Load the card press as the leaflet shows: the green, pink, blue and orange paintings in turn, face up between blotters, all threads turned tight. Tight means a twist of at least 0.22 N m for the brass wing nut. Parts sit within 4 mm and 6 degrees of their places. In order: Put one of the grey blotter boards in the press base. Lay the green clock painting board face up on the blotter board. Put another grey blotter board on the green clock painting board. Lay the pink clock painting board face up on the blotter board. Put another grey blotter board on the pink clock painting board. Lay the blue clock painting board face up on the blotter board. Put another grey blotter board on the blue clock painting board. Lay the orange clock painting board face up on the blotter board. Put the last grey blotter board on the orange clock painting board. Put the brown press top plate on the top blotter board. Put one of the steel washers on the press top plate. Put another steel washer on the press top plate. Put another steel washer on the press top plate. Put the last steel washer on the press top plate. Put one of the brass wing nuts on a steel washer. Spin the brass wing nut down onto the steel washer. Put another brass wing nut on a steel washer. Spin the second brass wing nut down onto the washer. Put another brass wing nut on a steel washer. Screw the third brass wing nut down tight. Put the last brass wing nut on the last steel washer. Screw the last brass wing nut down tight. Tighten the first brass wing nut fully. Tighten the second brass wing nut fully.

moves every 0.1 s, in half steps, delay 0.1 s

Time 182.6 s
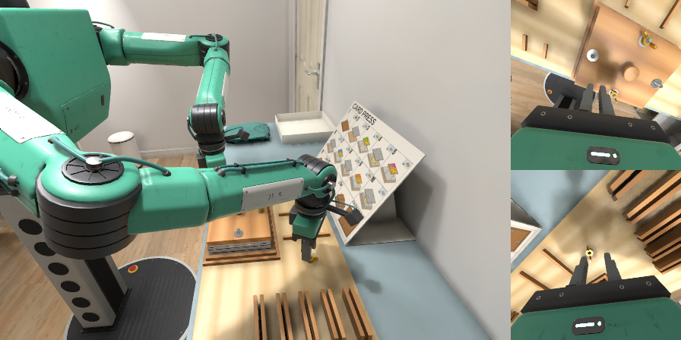C531 R523628360500600499454499411032e447545311 L467611410501600500531500405012e461528495

R505502511 L521508619500432500500
R500500504 L521520617500434500500
L521534615500434500500
L519544612500434500500e463520589
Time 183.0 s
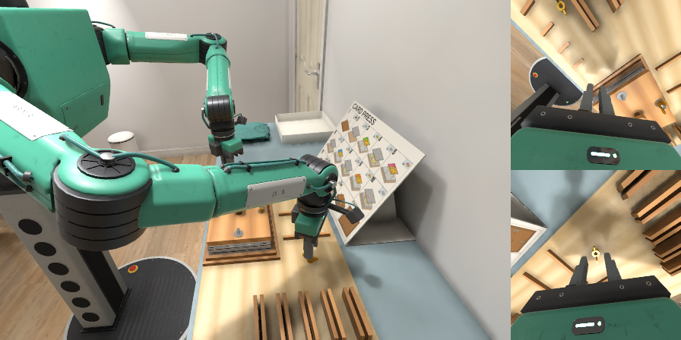C531 R524629362501600499454500411032e449546314 L472614434501600500573499431012e457529519

L520548610500434500500e462518579
L520548608500434500500
L517542598500440500500
L514536582500450500500
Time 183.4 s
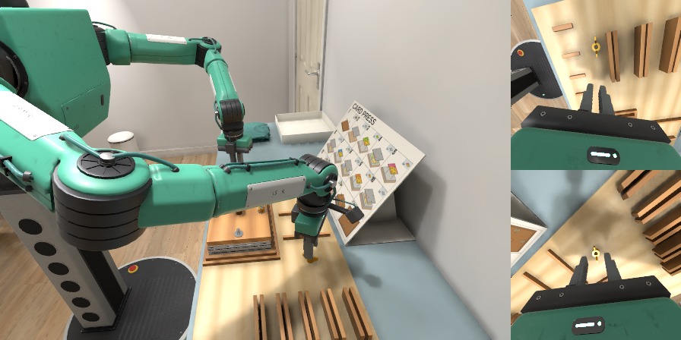C531 R524629362501600499454500411032e449546314 L476624457501600500596499474012e449533537

L509524555500466500500
L505514533502482500500
L501504514502492500500
hold
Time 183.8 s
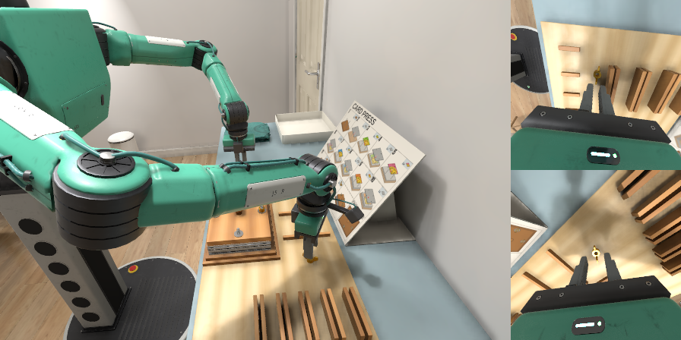C531 R524629362501600499454500411032e449546314 L479629468500600501600500496012e443536545

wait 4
R498496500
hold
hold
R498498500
hold
hold
R498504500
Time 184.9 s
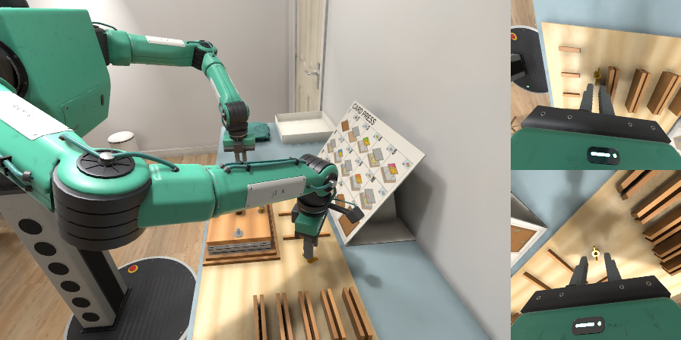C531 R524629362501600499454500411032e449546314 L479629468501600501600500495012e443536545

R498512500
R496526502502500500500
R496534502
R496534502500502500500
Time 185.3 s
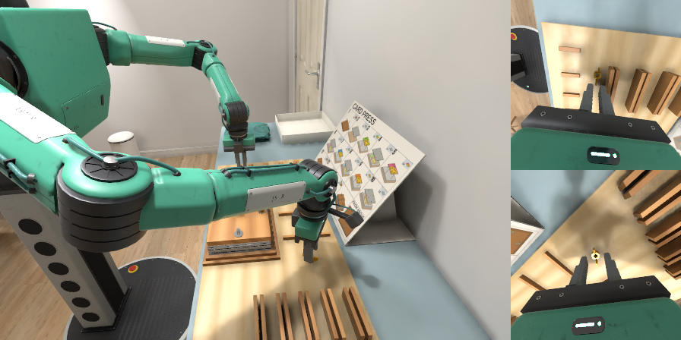C531 R524634361500600500454500411032e449549316 L478629468501600501600500495012e443536545

R498524502
R498514502
R498506500
hold
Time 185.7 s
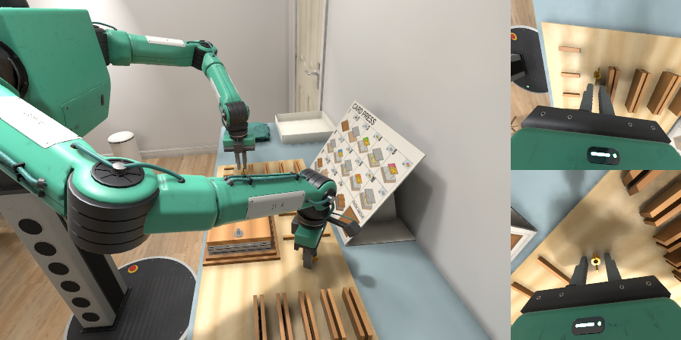C531 R524638362500600500453500412032e449551317 L478629468501600501600500495012e443536545

R498500500500500500482
hold
hold
hold
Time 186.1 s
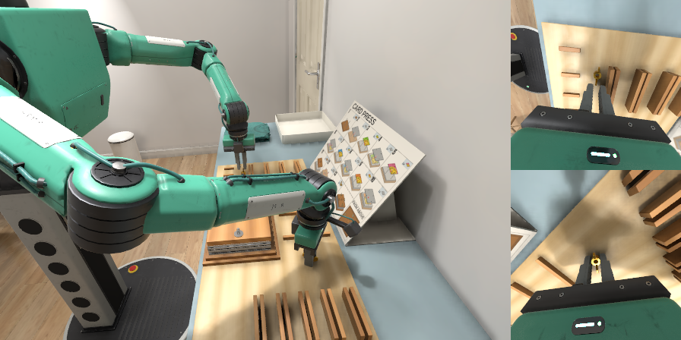C531 R524638362500600500453500412017e449551317 L478629468501600501600500495012e443536545

hold
R498494502500500500497
R496486502
R492464501
R484444502 L498498500
R467420505e493460465
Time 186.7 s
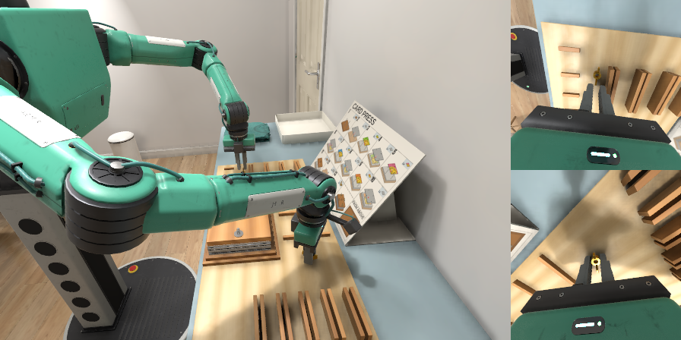C531 R523633362500600500453500412017e448548314 L479629468500600501600500495012e443536545

R451408509e486454454
R432412514e480458452
R418426518
R404448521
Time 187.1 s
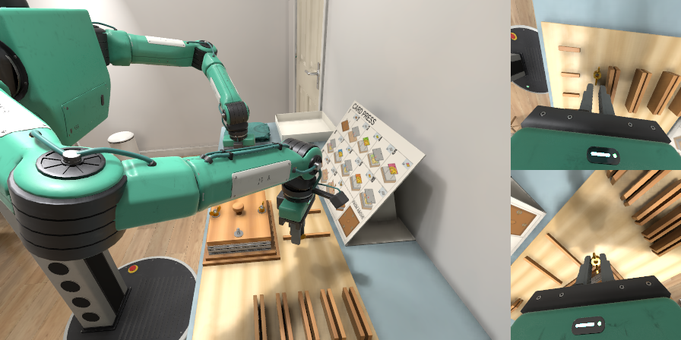C531 R514618364501600500453500412017e445540306 L478629468500600501600500495012e443536545

R393470524502500502492
R387488525
R391496524
R410502520
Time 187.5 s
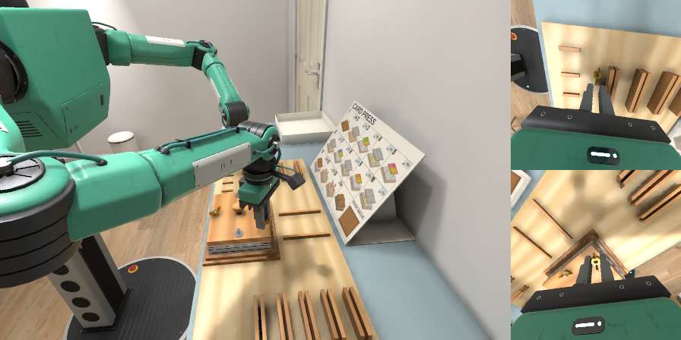C531 R493610369501600500453501412016e438538296 L479629468500600501600500495012e443536545

R436502514
R465500509
R485500505e504496502
hold
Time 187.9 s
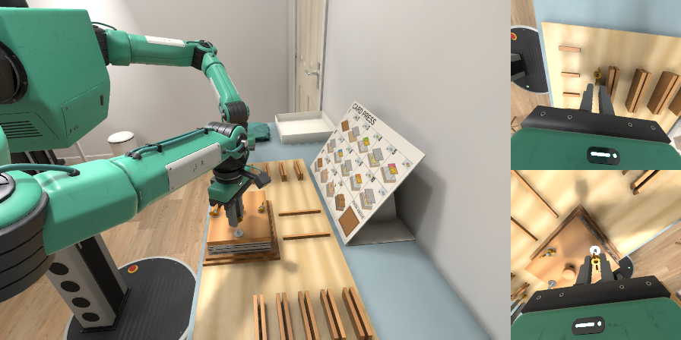C531 R479611372500600500453501412016e434538293 L479629468501600501600500495012e443537545

hold
hold
R498504502
R502512500498500498500
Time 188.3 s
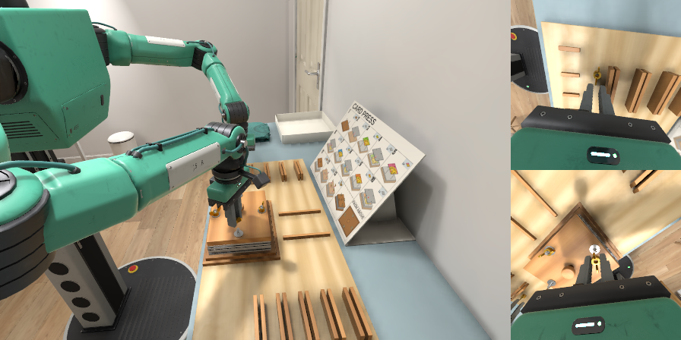C531 R479611372500600500453500412016e434538293 L479629468501600501600500495012e443536545

R504518500
R504520500
R500518502
R498512500
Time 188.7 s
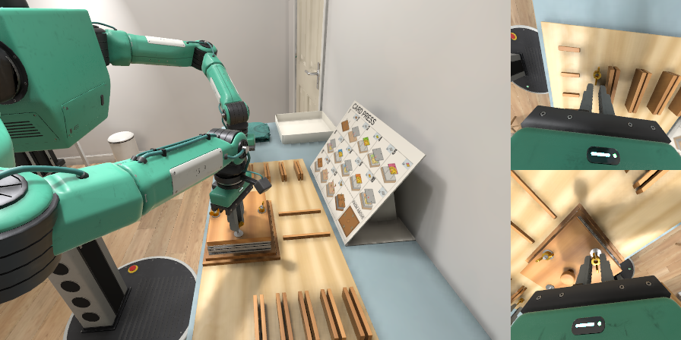C531 R480615372501600500453500412016e435540294 L479629468501600501600500495012e443536545

R498508500
R498508500
R498508500
hold
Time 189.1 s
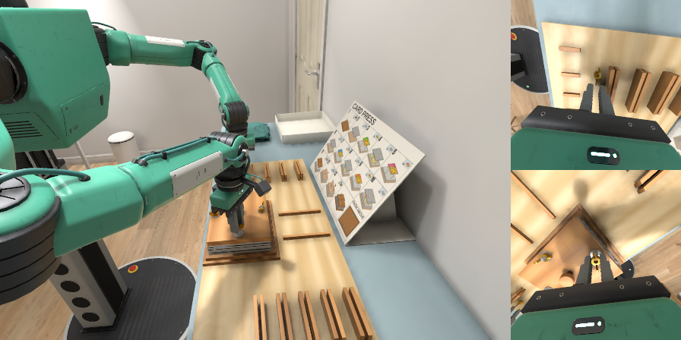C531 R480616372501600500453500412016e435541294 L478629468501600501600499495012e443536545

hold
R498504500
R498500500
R498498500
R498496500
R498498500
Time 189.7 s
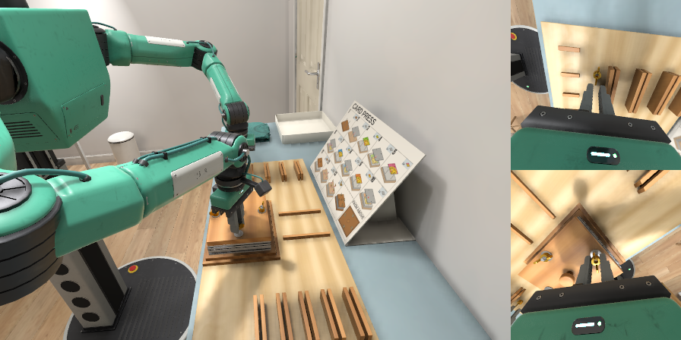C531 R480616372501600500453500412016e435541294 L479629468500600501600500495012e443537545

R498500500
R498504500
R498506500
R498506500
hold
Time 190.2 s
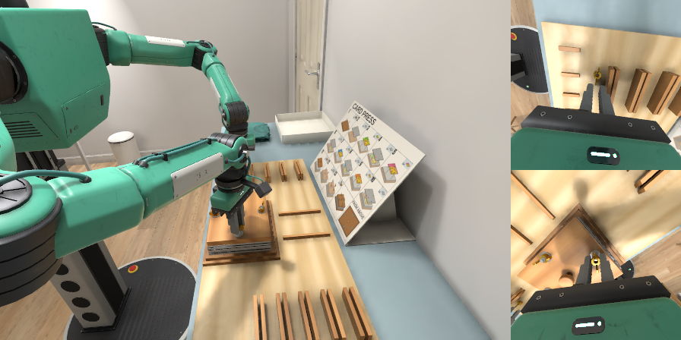C531 R480617372501600500453500412016e434541294 L479629468501600501600500495012e443536545

hold
hold
R498502502
R498506502
R498510502
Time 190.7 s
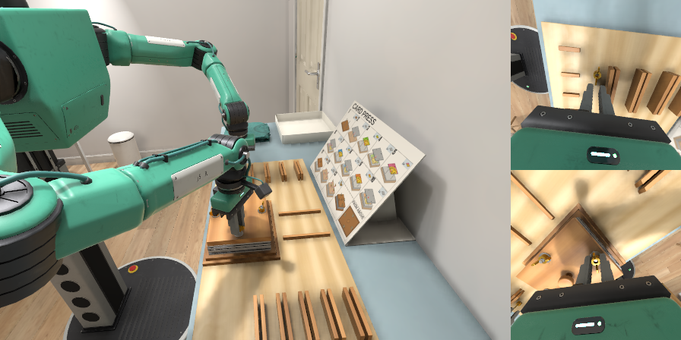C531 R480618372501600500453500412016e434541294 L479629468501600501600500495012e443536545

R498508502
R496504502
R496500502500500500526
hold
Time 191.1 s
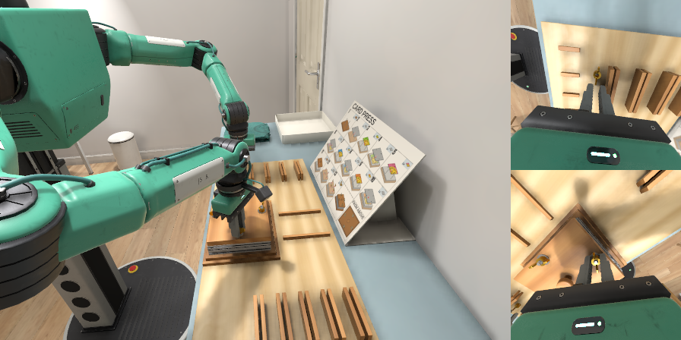C531 R481620372501600500453500412016e435542294 L479629468500600501600500495012e443536545

hold
hold
R500498498
R512490479
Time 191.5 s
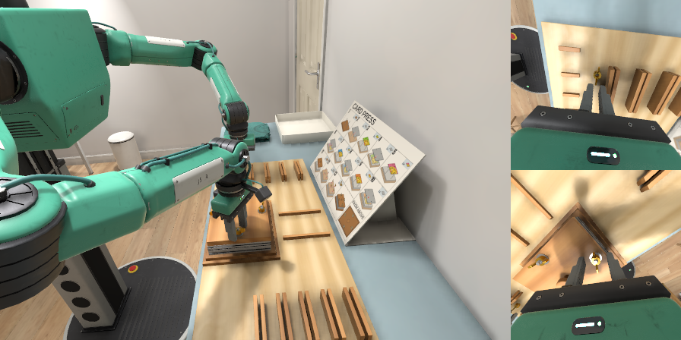C531 R480620372501600500453500412042e434542295 L479629468501600501600500495012e443537545

R520480458
R509484449
R488494455
R465498471
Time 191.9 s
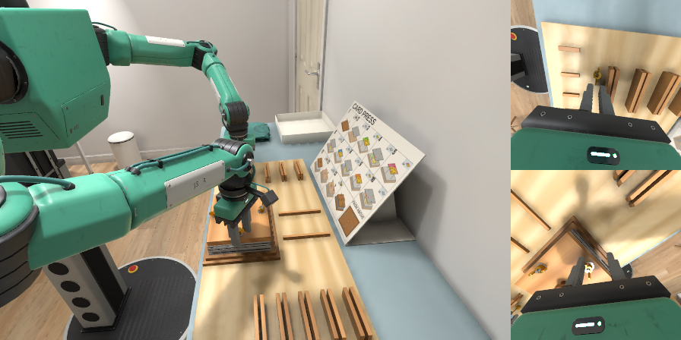C531 R482617363501600500453500412042e430540289 L479629468500600501600500495012e443537545

R449498485
R445500511
R451500531
R469500547e522506518
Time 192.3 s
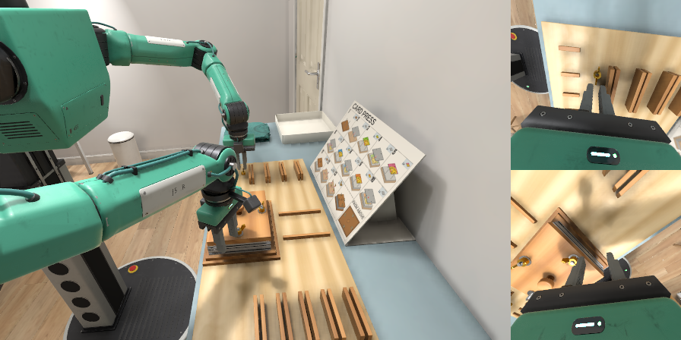C531 R474618362501600500453500412042e426539286 L478629468501600501600500495012e443536545

R495498550
R522498540
R540498526
R550498503
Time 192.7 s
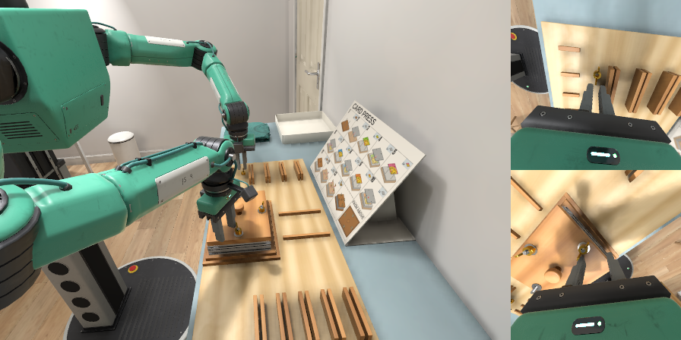C531 R476618371500600499453500412042e433541292 L479629468500600501600500495012e443537545

R550498479
R536498461
R515498451
R484498456
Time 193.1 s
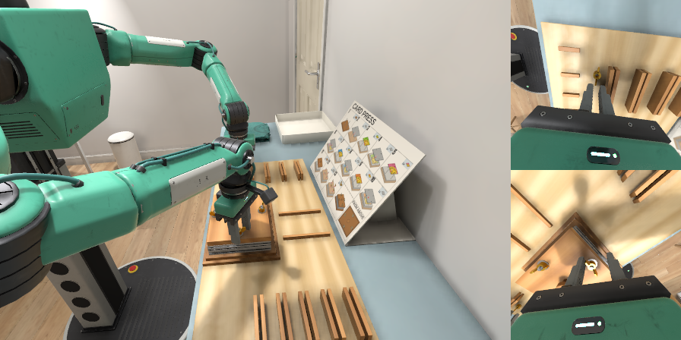C531 R483618366500600500453500412042e433540292 L479629468500600501600500495012e443537545

R461498468
R447498489
R443500513
R454500536
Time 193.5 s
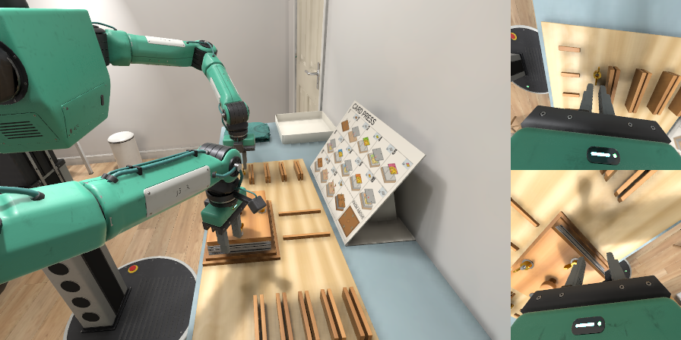C531 R476618361501600500453500412042e427539287 L479629468501600501600500496012e443537545

R471500549e526506523
R499498548
R524498540
R544498520
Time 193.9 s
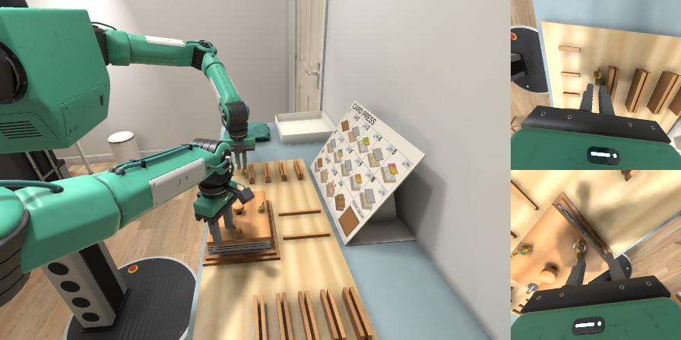C531 R472618370501600499453500412042e430540290 L479629468501600501600500495012e443536545

R552498499
R547498474
R534496459
R509498453
